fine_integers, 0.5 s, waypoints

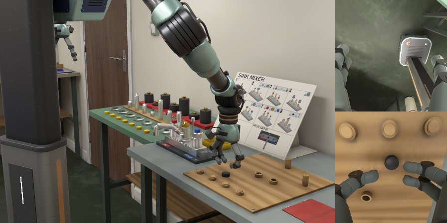R 220 -516 35, 0 0 -100, 47 89 0, 34, tips 0 -26 129, 12 25 131, -12 25 131. L 411 361 323, 0 0 -100, 0 -100 0, 126, tips 0 75 145, 12 -74 147, -12 -74 147. Base. Camera -973 -981 531, 84 48 -24, 50 -87 0
21976,-51557,3504,-7530,-30492,24,3417,0,-2645,12937,1152,2491,13079,-1151,2473,13086,41058,36077,32272,-31406,4,38,12610,0,7515,14544,1152,-7409,14653,-1152,-7409,14653,0,0,0

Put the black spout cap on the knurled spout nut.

21820,-51525,493,-7344,-30543,61,3466,0,-2722,12943,1151,2519,13068,-1151,2481,13078,41085,36135,32239,-31420,5,28,12610,0,7515,14544,1152,-7409,14653,-1152,-7409,14653,6,-5,-5
